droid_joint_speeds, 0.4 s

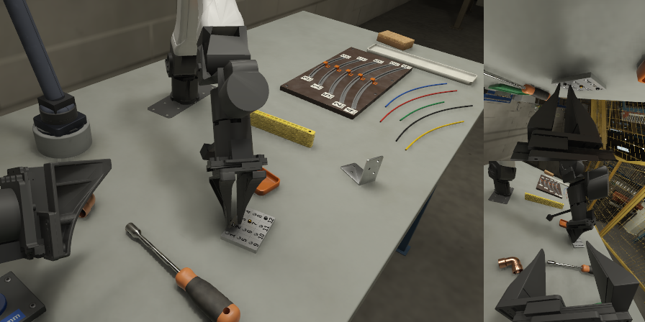R joints -6 -31 161 12 21 95, 251 -144 149, 32 91 -28, 83 -12 54, 75. L joints 42 16 118 5 87 -3, 384 5 21, 46 -47 -75, 71 70 0, 15. Camera 603 -407 475, -37 71 -59, 85 52 9

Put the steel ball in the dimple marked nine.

[0.00, 0.00, 0.00, 0.00, 0.00, 0.00, 0.00, 0.00, 0.00, 0.00, 0.00, 0.00, -0.01, 0.91]
